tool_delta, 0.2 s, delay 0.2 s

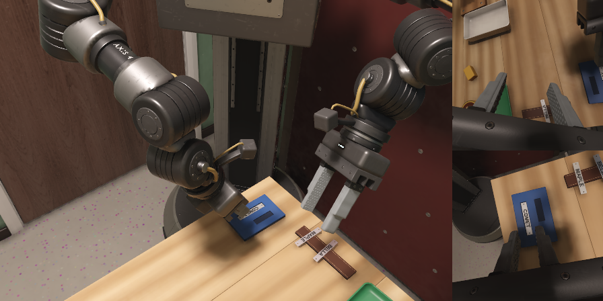R 22 614 499, 42 86 30, 58 0 -81, 24. L 144 520 406, -43 77 -47, -26 39 88, 60. Camera 668, 0 69 72, 100 0 0

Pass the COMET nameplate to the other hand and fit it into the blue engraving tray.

R489500440500532500536 L500500500
